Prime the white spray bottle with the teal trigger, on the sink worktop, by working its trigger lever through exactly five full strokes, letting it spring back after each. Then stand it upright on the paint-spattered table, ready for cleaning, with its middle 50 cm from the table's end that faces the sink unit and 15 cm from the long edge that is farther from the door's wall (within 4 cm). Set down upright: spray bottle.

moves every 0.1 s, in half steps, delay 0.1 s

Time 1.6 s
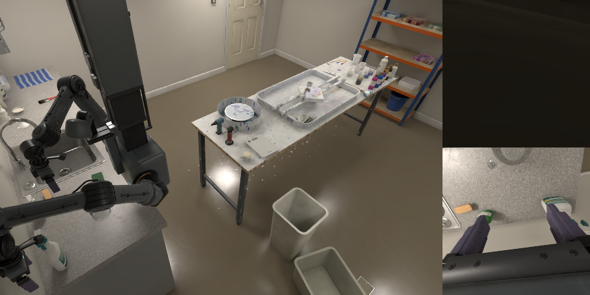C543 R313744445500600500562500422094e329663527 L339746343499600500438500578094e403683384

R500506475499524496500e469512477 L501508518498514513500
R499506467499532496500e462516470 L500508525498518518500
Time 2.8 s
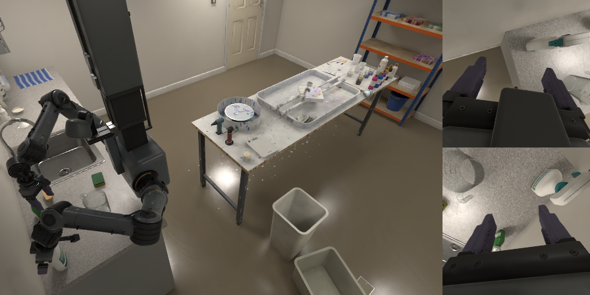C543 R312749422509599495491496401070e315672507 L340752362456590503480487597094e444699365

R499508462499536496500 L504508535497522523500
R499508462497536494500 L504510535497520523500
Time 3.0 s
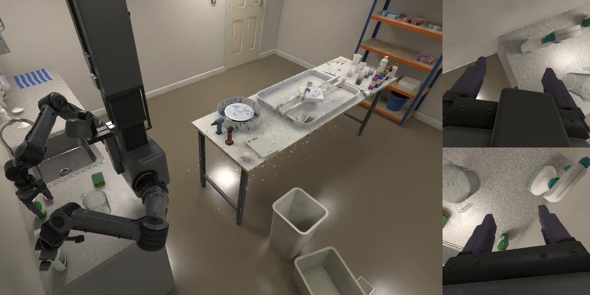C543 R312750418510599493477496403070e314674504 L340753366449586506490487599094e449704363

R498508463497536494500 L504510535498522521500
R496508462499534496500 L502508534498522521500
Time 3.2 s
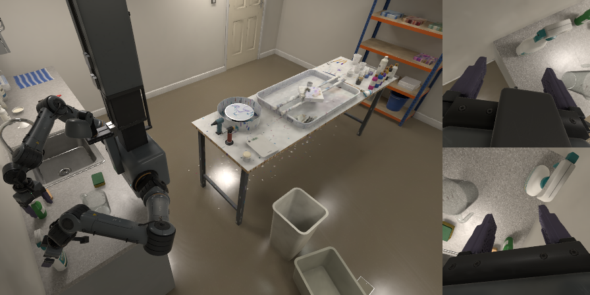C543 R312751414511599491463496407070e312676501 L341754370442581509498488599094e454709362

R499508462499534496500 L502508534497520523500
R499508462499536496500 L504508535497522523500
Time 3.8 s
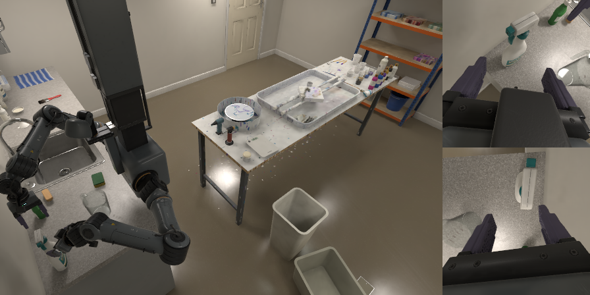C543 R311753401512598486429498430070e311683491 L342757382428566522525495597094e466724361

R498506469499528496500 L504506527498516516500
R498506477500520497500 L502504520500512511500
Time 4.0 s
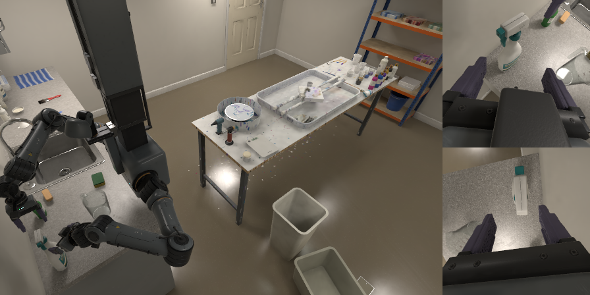C543 R311754397511598484420499440070e311685488 L343758385425561526532498595094e469729361

R497502486499514499500 L503502511498508507500
R500502494
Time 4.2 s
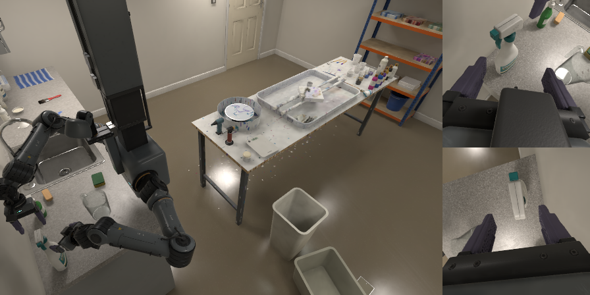C543 R311754395511598483416500445070e311687486 L343758387424558529536500593094e470731362

hold
hold
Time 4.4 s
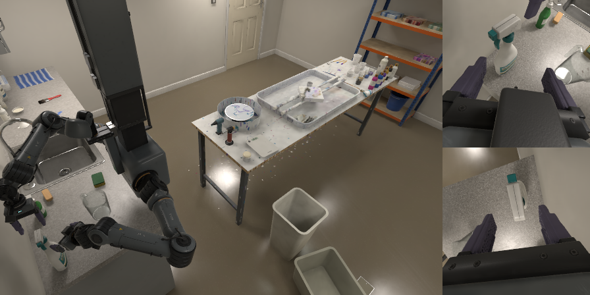C543 R311755395511598482416500446070e311687485 L343758388424558529536500593094e471732362

R500502500 L500500500
R500518497500498500500
R500538494
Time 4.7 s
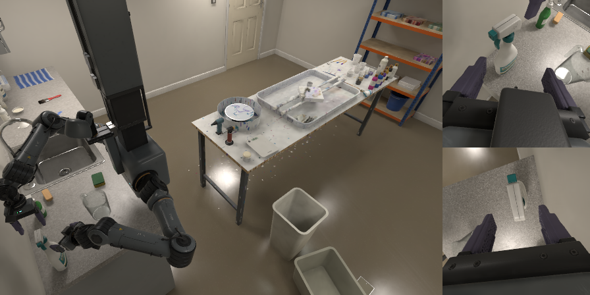C543 R311755395511598482416500446070e310687485 L343758388424558529536500593094e471732362

R500544494
R501544496500498500500
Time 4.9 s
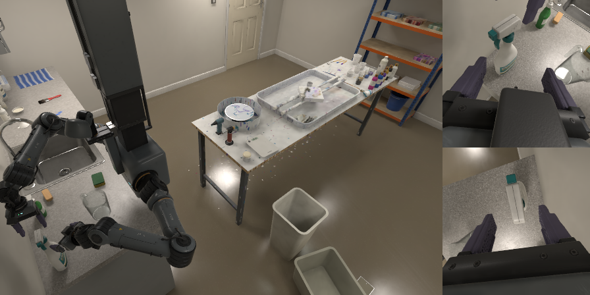C543 R311759394511598483416500446070e309689485 L343758388424558529536500593094e471732362

R503540494
R503536494
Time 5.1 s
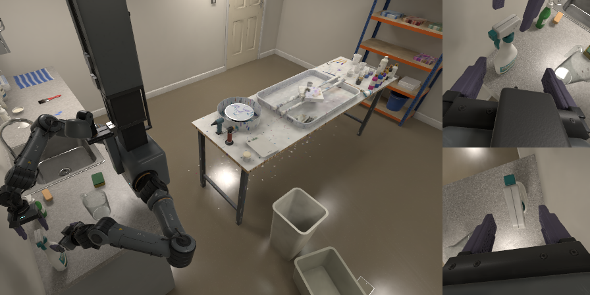C543 R311764393511598483416500445070e308691484 L343758388424558529536500593094e471732362

R503528497
R501524499
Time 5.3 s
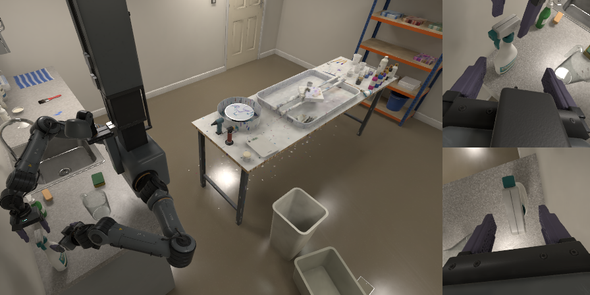C543 R311768393512598483416500445070e306693483 L343758388424558529536500593094e471732362

R501520499
R501516499
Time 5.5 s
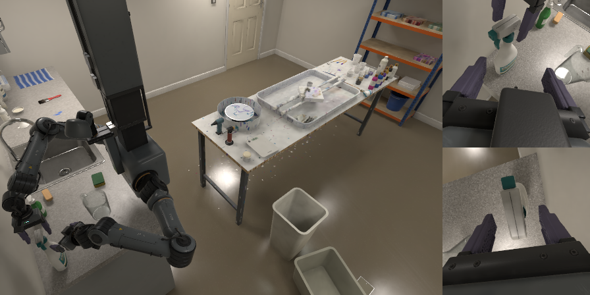C543 R312771393512598483416500445070e306694482 L343758388424558529536500593094e471732362

hold
hold
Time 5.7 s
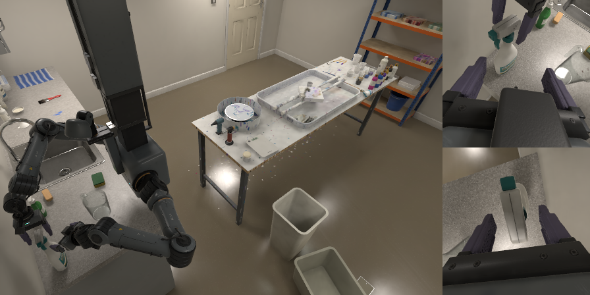C543 R312772393512598483416500445070e305695482 L343758388424558529536500593094e471732362

hold
R500500500500500500460
R500500500500500500460
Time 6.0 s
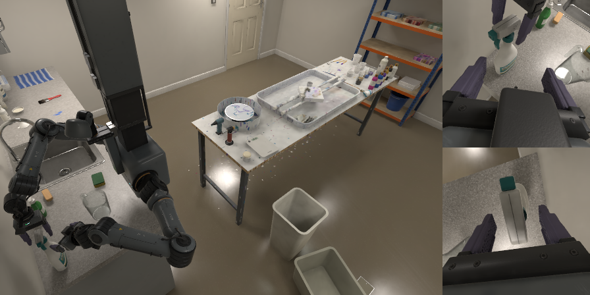C543 R312773392512598483416500445070e305695482 L343758388424558529536500593094e471732362

R500500500500500500460
R500500500500500500460
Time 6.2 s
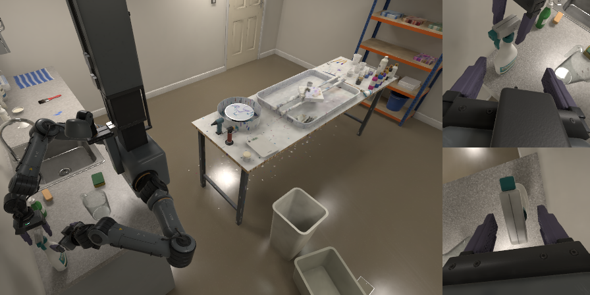C543 R312773392512598483416500445059e305695482 L343758388424558529536500593094e471732362

R500500500500500500460
R500500500500500500463
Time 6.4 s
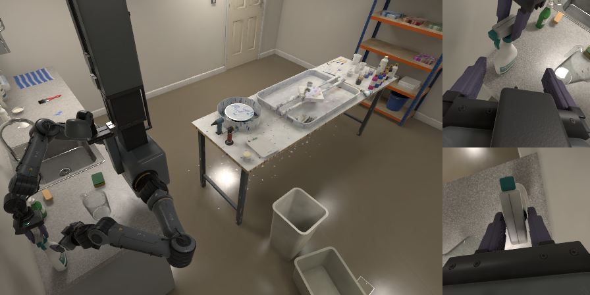C543 R312773392512598483416500445030e305695482 L343758388424558529536500593094e471732362

hold
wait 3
R501472501500504500500 L496500501503500506500
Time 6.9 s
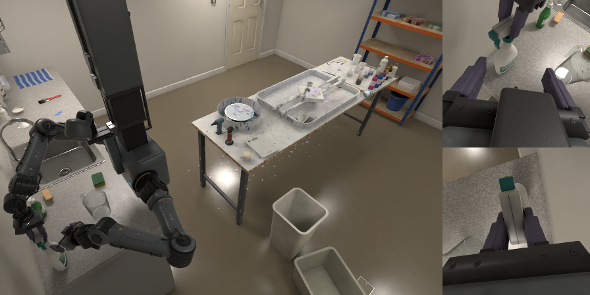C543 R312773392512598483416500445029e305695482 L343758388424558529536500593094e471732362

R504446501500510500500 L491498503505500511500
R506428500499522501500 L487498504507500516500
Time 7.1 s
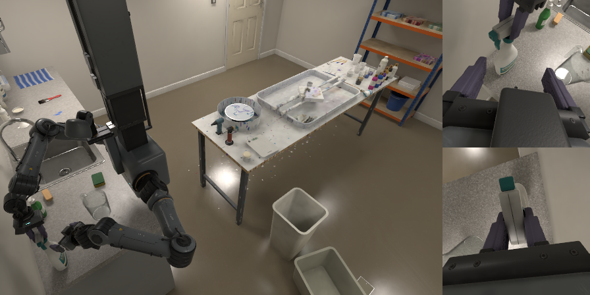C543 R312769393511598483415501447029e307693482 L342758388422555530536500593094e472733362

R506428503499532501500 L484496504507500519500
R507444507497536500500 L484496507508500520500
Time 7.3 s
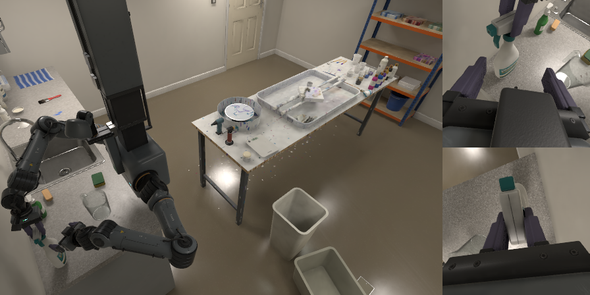C543 R313764393510598483412500453029e308691483 L341758388420551531536500593094e472735362

R510462507497536500500 L484496507508500523500
R508474509499536501500 L481496507509500524500
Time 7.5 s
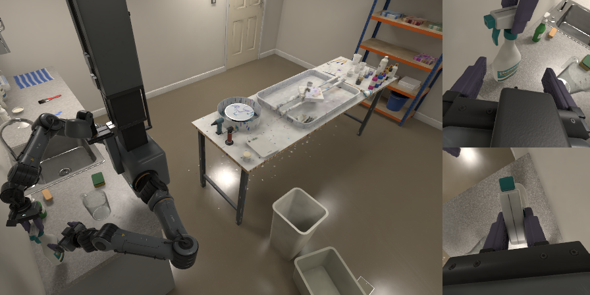C543 R314757394506598480405500469029e309688485 L339757389415542533536500593094e474738363

R510476507500536500500 L483494505509500524500
R508478506499536499500 L483494505509500524500
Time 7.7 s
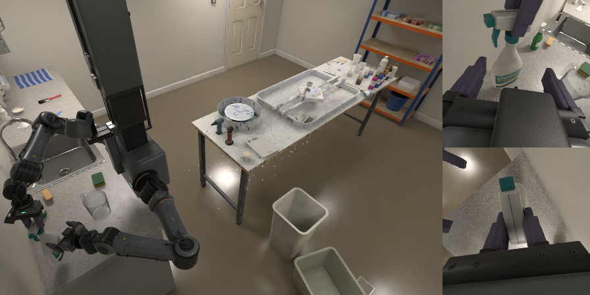C543 R315755395503598480402499483029e310687486 L337757390412533534536500593094e475740363

R508478506499536499500 L483494505509500524500
R508480509500538500500e514484509 L483494505508500523500
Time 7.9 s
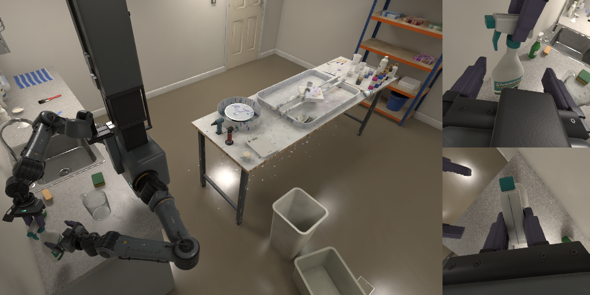C543 R316753396501598479400500493029e310687486 L336756391410526535536500593094e475741363

R511480509500536500500e521480507 L484494504510500521500
R508480509499534501500e517484506 L487496504508500520500
